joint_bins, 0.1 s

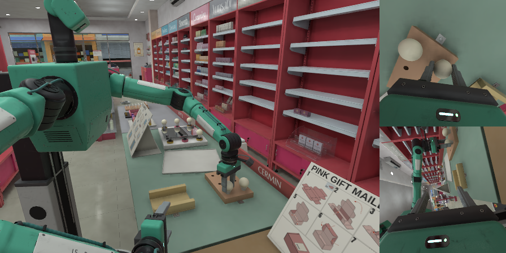R joints 56 86 -99 105 3 56 -46, 412 -351 182, 22 96 -16, 0 -16 -99, 74. L joints 77 7 -104 64 85 -70 11, 656 -8 59, 0 0 -100, -74 -67 0, 44. Torso joints 754. Base. Camera 465 -875 618, 3 95 -30, 100 -4 -2

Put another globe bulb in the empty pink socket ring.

128 128 128 128 128 128 127 172 132 129 126 131 131 128 129 90 129 128 128 128
